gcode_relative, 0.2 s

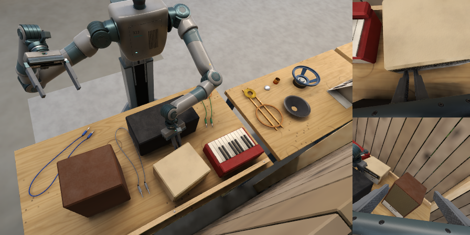R 411 -482 508, 90 12 -42, 30 -86 41, 128. L 683 -55 88, 41 7 -91, 16 -99 0, 14. Base. Camera 1071 -358 1168, -45 30 -84, 46 89 8

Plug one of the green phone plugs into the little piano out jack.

T1 G91 G1 X-1.2 Y0.1 Z0.4
T2 G91 G1 X10.0 Y1.3 Z-0.1
M100 (base) -0.4 0.1 0.0
